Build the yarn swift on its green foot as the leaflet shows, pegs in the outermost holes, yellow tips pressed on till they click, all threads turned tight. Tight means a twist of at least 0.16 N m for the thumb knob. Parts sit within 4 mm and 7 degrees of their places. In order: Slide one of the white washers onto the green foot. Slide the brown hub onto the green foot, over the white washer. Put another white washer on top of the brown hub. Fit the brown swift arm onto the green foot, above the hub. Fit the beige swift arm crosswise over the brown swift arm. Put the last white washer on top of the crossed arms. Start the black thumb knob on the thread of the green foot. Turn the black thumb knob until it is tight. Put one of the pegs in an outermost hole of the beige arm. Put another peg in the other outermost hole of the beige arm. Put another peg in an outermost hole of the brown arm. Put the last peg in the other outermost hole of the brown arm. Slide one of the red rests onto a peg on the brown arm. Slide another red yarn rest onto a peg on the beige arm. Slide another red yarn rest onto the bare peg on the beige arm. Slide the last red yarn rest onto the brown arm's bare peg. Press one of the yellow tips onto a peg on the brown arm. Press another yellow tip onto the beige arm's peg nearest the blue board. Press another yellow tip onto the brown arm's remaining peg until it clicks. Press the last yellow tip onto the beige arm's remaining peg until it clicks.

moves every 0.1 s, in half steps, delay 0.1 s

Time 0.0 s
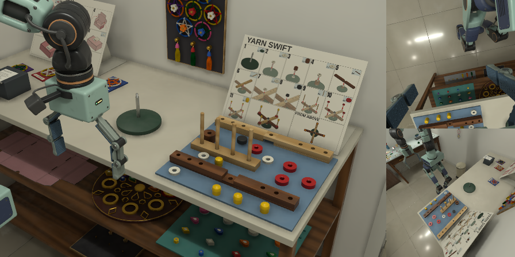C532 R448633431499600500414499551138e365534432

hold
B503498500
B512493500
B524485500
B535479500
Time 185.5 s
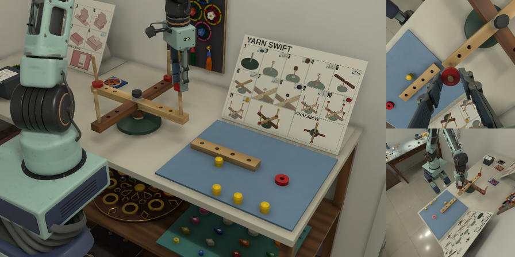C532 R490655562500600500452500588039e430544512

R500576498
R500572498
R500558500
R500538500
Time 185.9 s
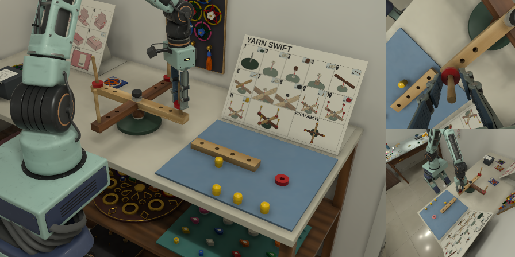C532 R490671562500600500452500588039e434549519

R500522500
hold
R500502500500500500513
hold
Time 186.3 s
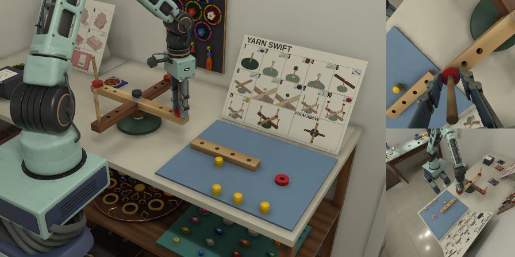C532 R490677562500600500452500588039e435551522

hold
hold
hold
hold
R500474500e485492491
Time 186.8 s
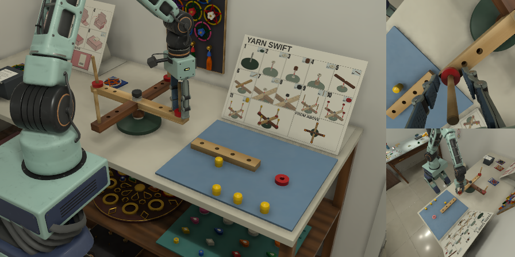C532 R490677562500600500452500588052e435551522

R500444500e478480477
R498416500
R502400498
R508392493
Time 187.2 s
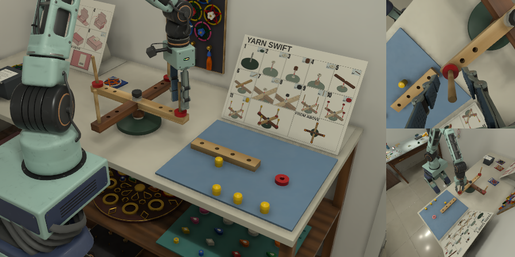C532 R489666562500600500452500588052e432547517

R519398485
R544434465
R569478445
R580518439
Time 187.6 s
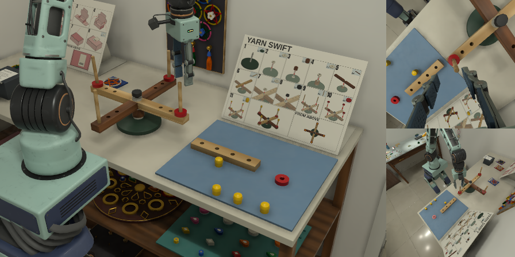C532 R494646558500600500452500588052e431542508

R580542439
R580552439
R578552439
R578550439500500498500e551528519
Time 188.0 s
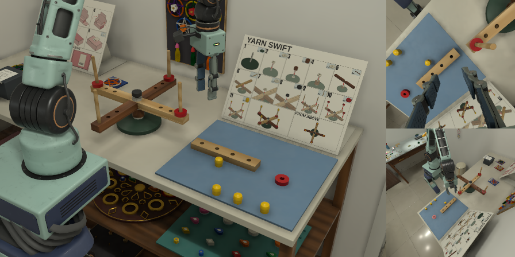C532 R511653545499600500452499588052e441545510

R578550439
R578550441
R578550439
R578550439
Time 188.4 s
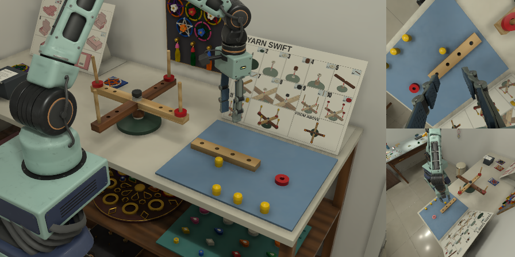C532 R528664532499600500452499588052e454552513

R576550439
R578550439
R576550439
R576552441
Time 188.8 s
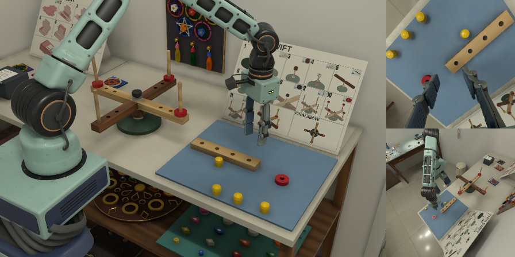C532 R545675519499600500452499588052e470562512

R572554443500500498500
R555550456
R536540472
R517522489
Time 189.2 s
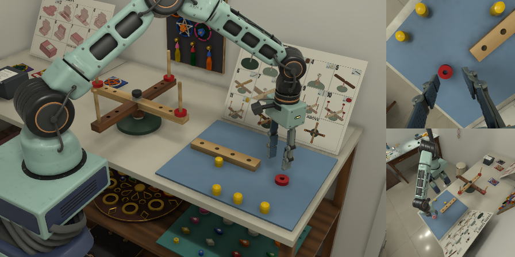C532 R560686507499600500452499588052e484574507

hold
R500498500
hold
R500504500
